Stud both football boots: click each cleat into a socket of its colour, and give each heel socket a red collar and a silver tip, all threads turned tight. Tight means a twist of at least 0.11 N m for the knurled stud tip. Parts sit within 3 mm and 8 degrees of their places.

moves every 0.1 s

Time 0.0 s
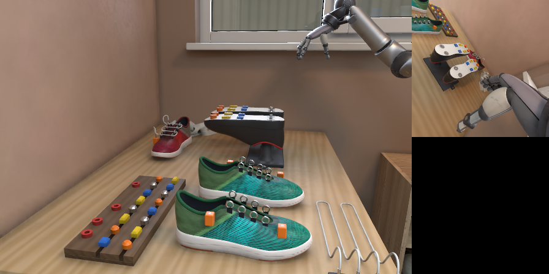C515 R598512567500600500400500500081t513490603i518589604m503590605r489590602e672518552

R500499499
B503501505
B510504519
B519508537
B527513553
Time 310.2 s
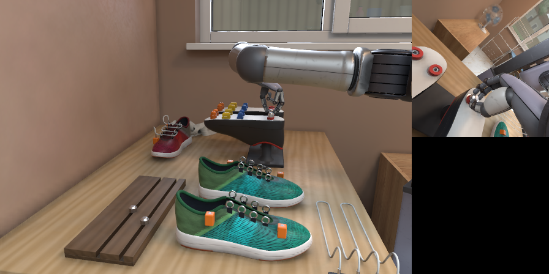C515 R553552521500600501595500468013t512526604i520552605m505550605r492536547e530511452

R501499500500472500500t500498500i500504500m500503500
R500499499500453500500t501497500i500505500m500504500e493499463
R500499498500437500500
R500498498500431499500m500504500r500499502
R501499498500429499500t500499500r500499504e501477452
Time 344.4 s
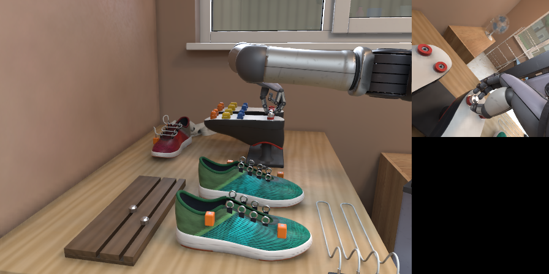C515 R553552521500600500599500485016t507524604i521554605m504552604r492536547e529511449

R501499499500443500500t505494500m501506501r500498505
R500499498500434500500t504497500r500498505e496491450
R500499498501431500500t503506500i499496500m501497501r500499507
R500499499501431500500t502505500
R502499499501443499500t501505500i500496500m500495500e507463473
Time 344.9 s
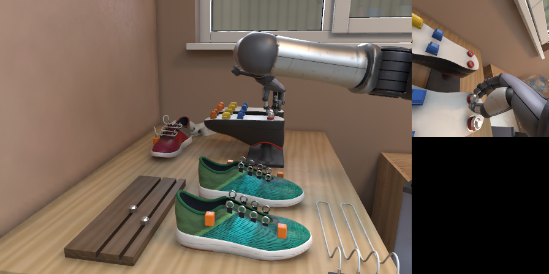C515 R553552521498600499571502570016t512525604i520554605m505554605r492534555e529505430

R502498500501464498500t500503500i500496500m500495500
R502498500i500496500m500495500
R501499500501496499500t500498500i499500500m500495500
R501499500500501500500t501504499i500498499m500498499
R500499499500503500500t502514496i499494498m500495497r500500498
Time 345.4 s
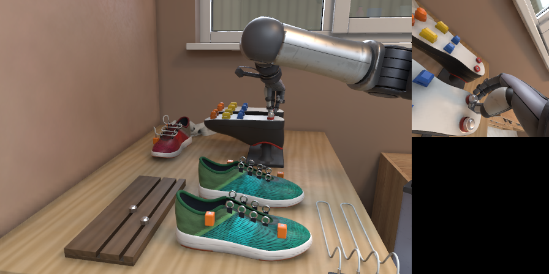C515 R553552521500600500555500584014t513524604i520552605m505549606r492534556e530498427

R500499499500503500500t502518494i499492497m500494496
R500499499500503500500r500500497
R501499500500508500500i499492498m499493497
R501499500500517500500t502516495r500500498
R501499500501525500500t502517494m499492496r500500498
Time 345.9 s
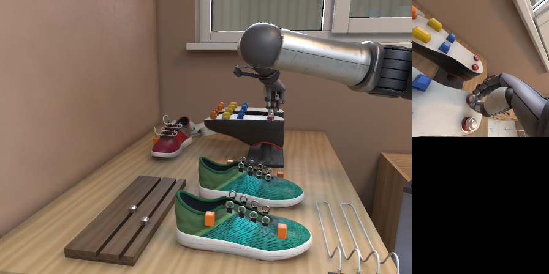C515 R553552521500600500565500576010t511527604i520550605m505549605r492534552e529501428

R501499500501529500500t503519493i498491496m500492496r500500498
R501499500500531500500t505520492i498490496m500491496r500500498
R501499500500531500500t506522491i498490496m500490495r500500498
R501499499500531501500t507522491r500500498
R501499499500531500500t508522491r500501498
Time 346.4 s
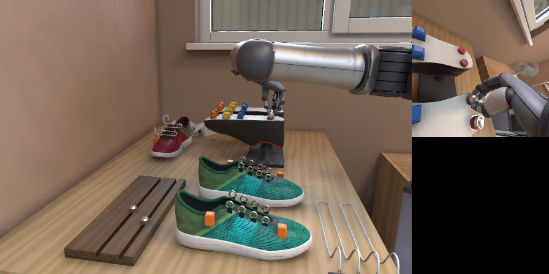C515 R553552521500600500589500546009t508528603i521549605m505549605r492534549e528508433

R501499499500532501500e500512523
R501499500500532500500
R501499500500532500500t512521492i497490496m499489494r500501499
R501499500500531500500
R501499500500526500500
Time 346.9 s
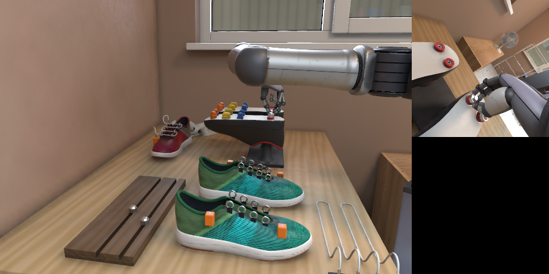C515 R553552521500600500600500499005t506530603i521550605m504546603r492536547e528512443

Rt514520492i497488495m500492496
hold
R501499502500502501500t515519492m501494498
hold
Rt516519491i496487494
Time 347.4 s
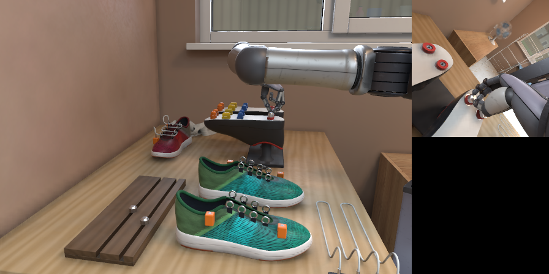C515 R553551520500600500599500488001t509533602i521549605m505545604r492536547e529511447

R501501502500499501500t506515493i497491496m500494496
R500502503500495500500t505509497i498496499m500499498r500500502
R500502503500489500500t504497500i500506501m500508500r500499504
R500502503500482501500t504488502i501511502m500513502r500499504
R501503502500477501500t504485503i501513502m500513502r500499505
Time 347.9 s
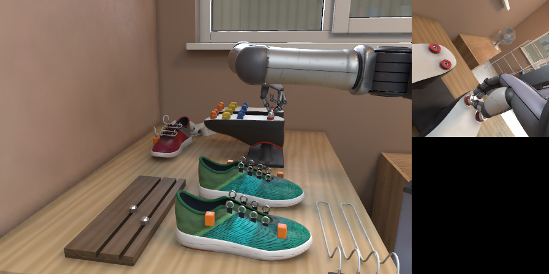C515 R553551521500600500600500500011t509531602i520554605m505554605r492535551e528511445

R500502501500476501500t505484503i501510501r500499505
R499503500500478500500t506484503i500503500m500503500
R498503500500485500500t506484503
Rt502495501
Rt499503500
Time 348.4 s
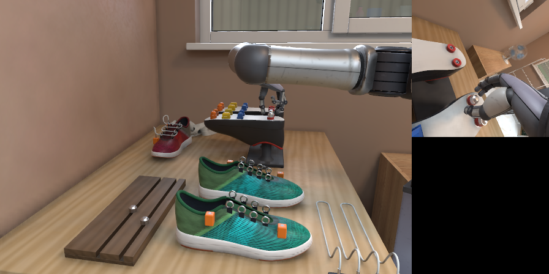C515 R553552521500600500597500523033t515514605i520560605m505559605r492534555e528510439

Rt498506499
hold
hold
hold
R500497499
R500494499
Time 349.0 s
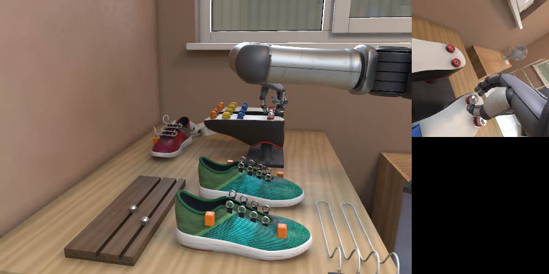C515 R553552521500600500597500523028t513519604i520560605m505559605r492534555e528510439

R500489499
R499483498500499500500
R493474491500497500500
R483468481500493500500e500494479
R469468466500486500500e501495460
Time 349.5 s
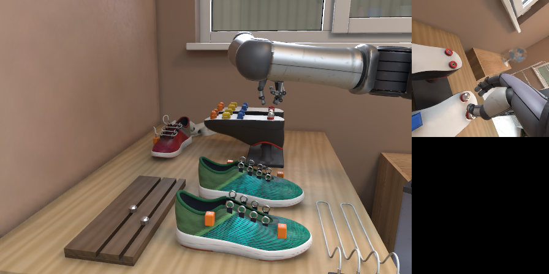C515 R550543518500600500596500528028t513519604i520560605m505559605r492534555e528508436

R457472454500479500500e504496445
R449479446500473500500e509496435
R445484443500470500500e514497434
R444490442500469500500e518499438
R444494442500468500500e521502443
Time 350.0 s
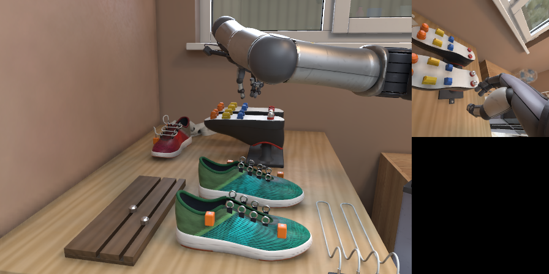C515 R529535496500600501579500562028t513519604i520560605m505559605r492534555e532507412

R444498441500468500500e523504448
R444500441499468500500e524504454
R444503441499469500500e524503460
R444506441499469500500e523503466
R444509442500469501500e520503473
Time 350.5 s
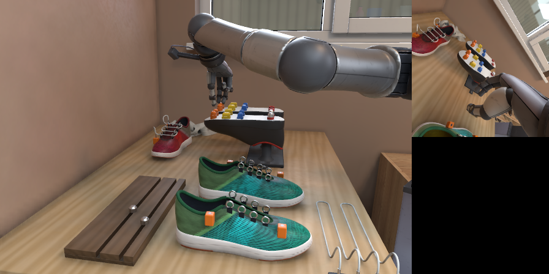C515 R506537471501600500544499590028t513519604i520560605m505559605r492534555e542508393

R444512442500469501500e518506477
R445515443500469501500e516506481
R446518443499469500500e511505487
R446522444499468500500e509508490
R447527445499468500500e504510495
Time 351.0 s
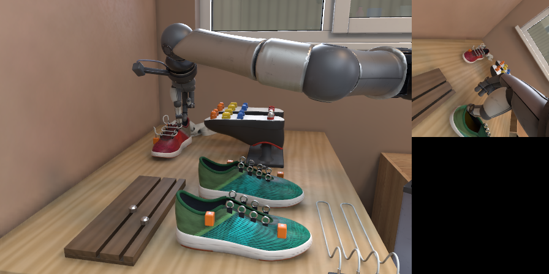C515 R483544447500600500500500600028t513519604i520560605m505559605r492534555e548511386

R449533447500468501500e503513496
R452539449500469501500e500514499
R456546454500469501500e497517502
R461552460499470500500e496521505
R470554469499473501500e496524505
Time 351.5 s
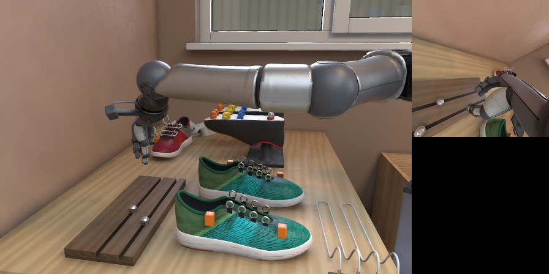C515 R465562427501600500457500590028t513519604i520560605m505559605r492534555e549517385

R479552479499478501500
R489547487500485501500
R495539494
R498525498500496501500
R500512500
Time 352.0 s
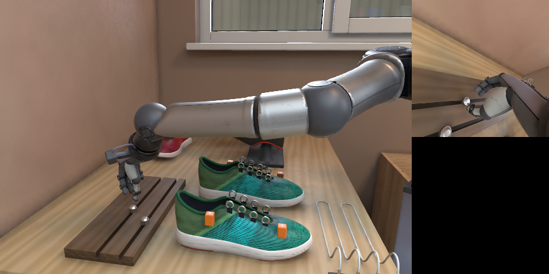C515 R460579422500600500442500582028t513519604i520560605m505559605r492534555e548525387

hold
R502499500500500500500
hold
R501499500
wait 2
R501505501
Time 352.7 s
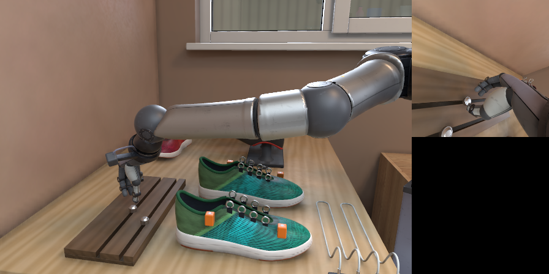C515 R460579422500600500442500581028t513519604i520560605m505559605r492534555e548526387

R501511501
R502516501
R502516500
R502513500
R501509500t500503500i500497500m500496500
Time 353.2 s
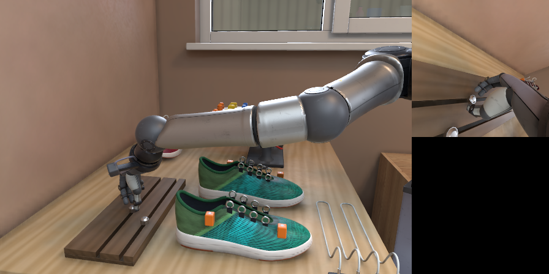C515 R460585423500600500442500581028t513519604i520560605m505559605r492534555e548528388

R501505500t500504500i500496500
R501503500i500496500m500496500
Rt500504500i500496500m500495500
Ri500496500
Rt500504500i500496500m500495500
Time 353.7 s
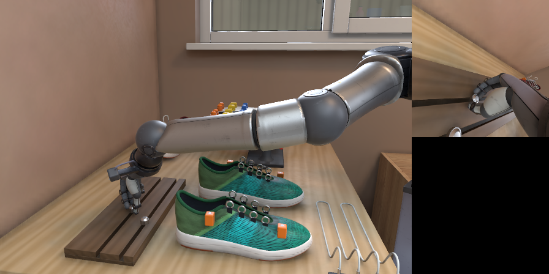C515 R460587423500600500442500581017t513524604i520554605m505553605r492534555e547529389

Rt499504500i500495500m500495500
R501499500t499502500i500495500m500495500
Rt499499500i500495500m500501500
R501496500t500505499i500499500m500498499
R502491500t501511497i499498499m500496498r500500498
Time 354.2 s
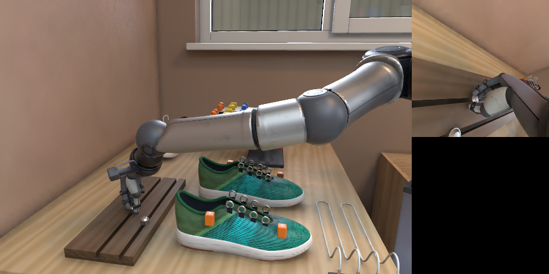C515 R460587423500600500442500581014t513523605i520549606m505550606r492534555e547529389

R502483500t501513497i499498498e503495496
R503476502t501509497r500500497
R505469504500499500500t501508498i499496498
R508463508500498500500r500500498
R513456514500496500500m499495498r500500498
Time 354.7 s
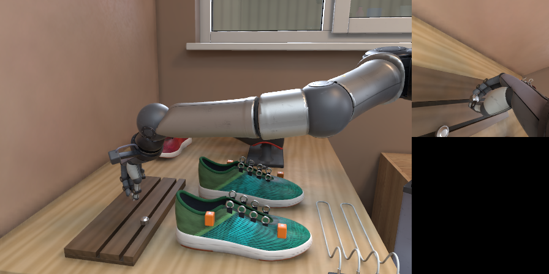C515 R461577424500600500441500581012t513526604i520550605m506550605r492534552e548524386

R520448522500495500500r500500498e510468487
R528445532500494500500t501509498r500500498e511463488
R536445541500493500500t501510497i499495499r500500498e510461491
R542449549500493500500t501511497m500495498r500501498e509458495
R546454553500493500500e507457500
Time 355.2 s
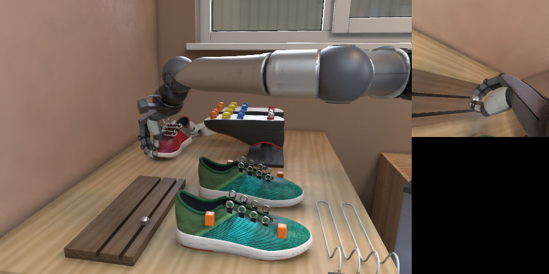C515 R470558435500600500435500576011t513526604i520550605m505550605r492534549e552509382

R549461556501493500500r500501499e504457506
R551466558501492500500i499494498e501458511
R553471560501492499500e497458518
R553475561501492499500t500511497r500501499e494459524
R554479562500492499500e491459532
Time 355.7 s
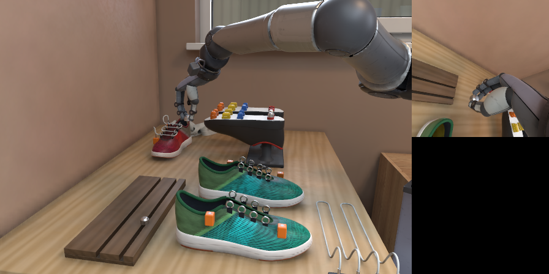C515 R491542462500600500427500568011t513526604i520550605m505550605r492535548e552491387

R554482562500492500500e489461539
R555484563500492500500e487463547
R554487563501493500500e488465552
R555490563501493499500e488468559
R554492563501492499500e491471565
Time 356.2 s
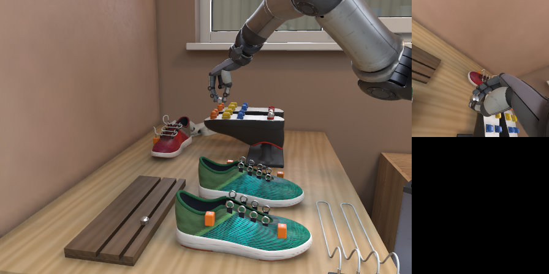C515 R510537486499600500421500561011t513526604i520550605m505550605r492536547e547476406

R555494563501492499500e493476571
R555497563501492500500e497481575
R555499563500493500500e501486578
R555502563500493500500e506492580
R555505563500493500500e511499581
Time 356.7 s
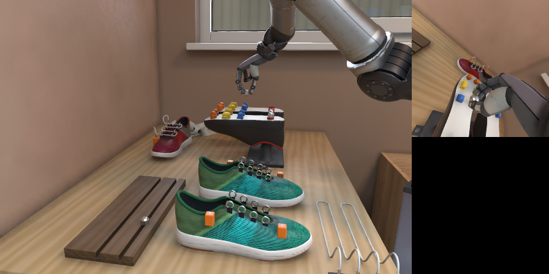C515 R534535515499600499414500551011t513526604i520550605m505550605r492536547e546468437

R554508562501492499500e515506580
R551512558501493499500e511518575
R545515551501494499500e503534567
R536519541501496500500e497544555
R526521530501497500500e495544542
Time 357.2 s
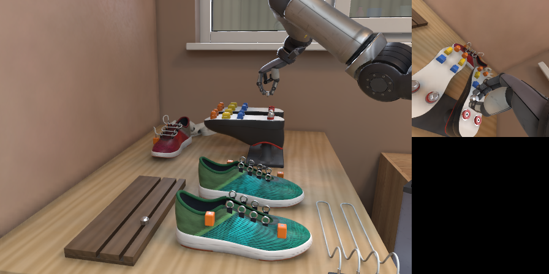C515 R553540539500600500410500543011t513526604i520550605m505550605r492536547e548476466

R517519518e496535528
hold
R504505502
hold
hold
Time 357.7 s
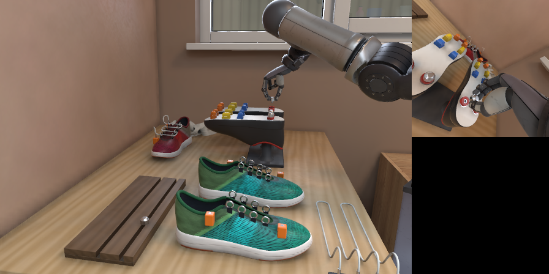C515 R557545544500600500409500542011t513526604i520550605m505550605r492536547e547485473

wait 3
R499498498
hold
hold
R500499499
hold
hold
R500505499e498507502
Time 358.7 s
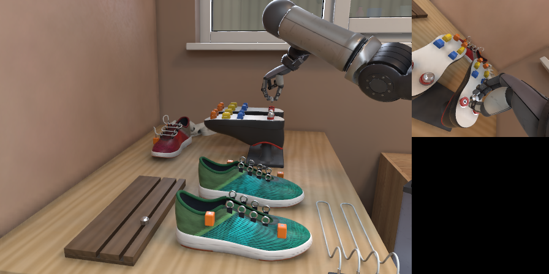C515 R557545544500600500409500542011t513526604i520550605m505550605r492536547e547485473

R500511499e495513503
R500514499e495514504
R500513499
R500511498
R501509498
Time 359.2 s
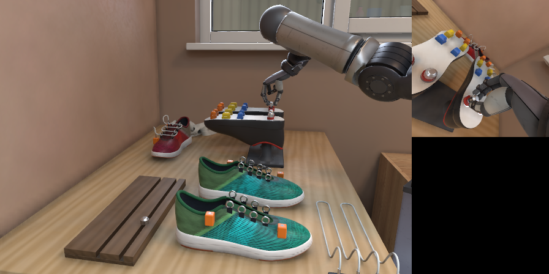C515 R557550544500600500409500542011t513526604i520550605m505550605r492536547e546489474

hold
hold
hold
R500500499500506500500
R500500499500514500500
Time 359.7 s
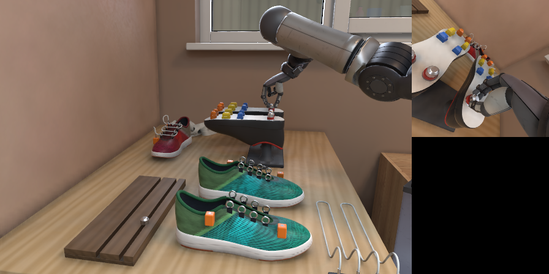C515 R557551544500600500410500543011t513526604i520550605m505550605r492536547e546489474

R500500499500532500500
R500500498500550500500
R500500498500563500500
R500500498500567500500
R501500499500564500500
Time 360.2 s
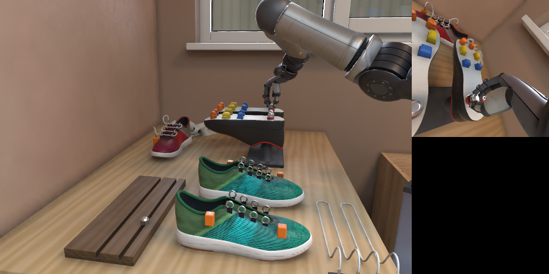C515 R557551544500600499455500589011t512527604i520550605m505550605r492536547e541483461

R501500499500559500500e482510468
R500500499501555500500
R500500500501554500500
R499500500500554500500
R500500500500558500500t503510497m500493497
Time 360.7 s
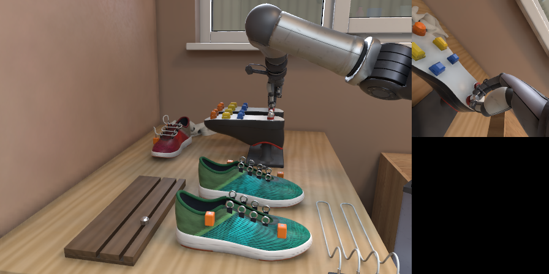C515 R557552544499600500533501595011t511527604i520550605m505550606r492536547e533492451

R500500500500563499500
R500500499500568499500
R500500499500570499500
R500500499500571499500
R500500499500569500500
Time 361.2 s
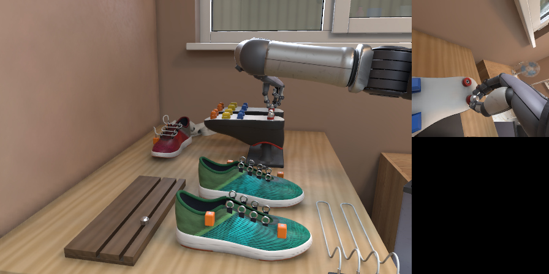C515 R557552544499600500595501531011t512527604i520550605m505550605r492536547e533508460

R501500499500553499500
R500500499499531499500
R500500499499513500500
Rt504511497
hold
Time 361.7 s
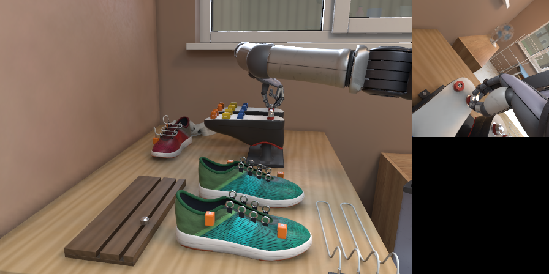C515 R557552544500600500599500484011t512526604i520550605m505550605r492536547e538510471

hold
R500498499
R500496499
hold
hold
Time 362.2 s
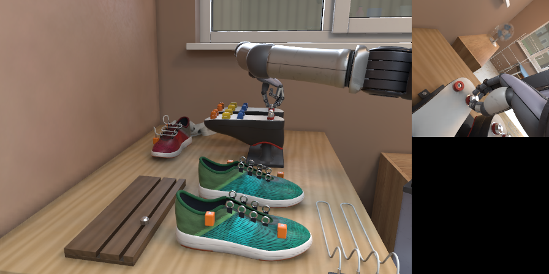C515 R557551544500600500599500484011t513526604i520550605m505550605r492536547e538510471

hold
R500498499500499500500t503508498i499496499m500495498
R500499499500497500500t501503499i500498499m500498499
R500499499500495500500t500499500i500501500m500501500
R500499499500490500500t500498500i500502500m500502500
R500499499500472500500t500497500i500503500m500503500e487501477
R500500499500453500500t500496500i500504500m500504500
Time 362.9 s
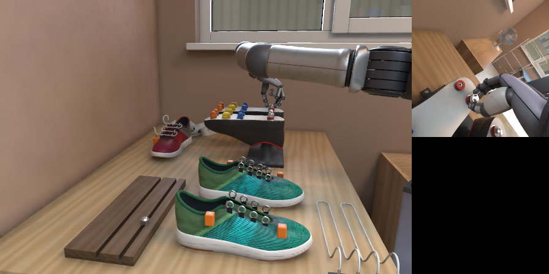C515 R557551545500600500600500496016t513524605i520552605m505553606r492536547e536510468

R500499498500438500500t500496500i500506500m500507500r500499504
R500499497500432500500i500504500m500505500r500498505
R501498498501432499500t500499500m500502500r500498506
R501498499501434499500r500499504
R502498500501438499500r500500503
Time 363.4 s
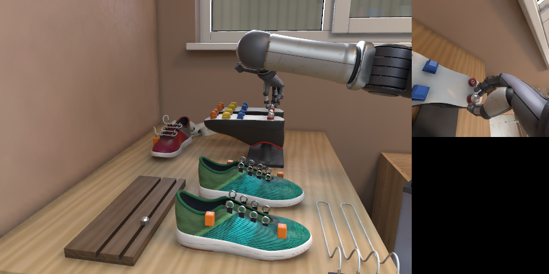C515 R557552544498600499571502570025t512520605i520558605m505558606r492534553e531502452

R502498499501443499500e518446501
R503499499501446499500
R503499499502447499500r500500501e526459518
R503499500501446499500
R502499500501443499500
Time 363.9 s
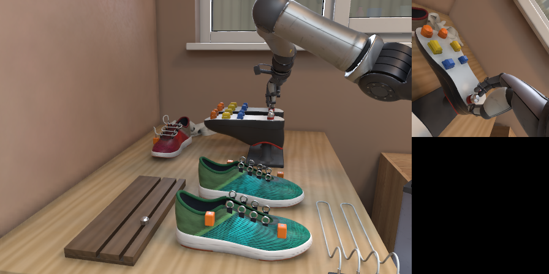C515 R557551544499600499492501600025t512520605i520558605m505558606r492534555e539482455

R501499500501438499500
R500499500502433500500t500505500i500495500m500494500e519507543
R500499500502430500500e512529547
R500500499501441500500t500505500i500494500m500494500e505538540
Rt500505500i500494500m500494499
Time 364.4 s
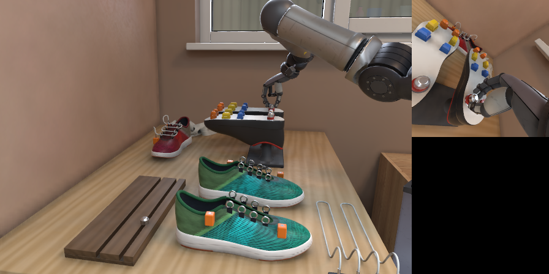C515 R557551545500600500416500555016t513524605i520553606m505552606r492534555e545486472

R500499497500485500500t500503500i500494500m500494500
R500499497500499501500t500499500i499499500m500494500
R500499498500515501500t500505499i499497499m500498499
R500499498500537500500t501510497i499495498m499497497r500500498
R501499498500556500500t501514495i499493497m499495496
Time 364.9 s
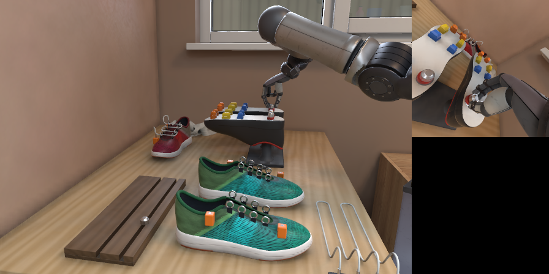C515 R557552545500600500417500556012t512525605i520550606m505549606r492534555e544488472

R500499497500567500500t502510497i499495498m500497498r500500497
R500499498500567500500m500497499
R500499498500563500500t503510497i498494498m500496498r500500498e482503461
R500498498501558500500t503511497i498493498m500494498r500500498
R499498499501556500500r500500498
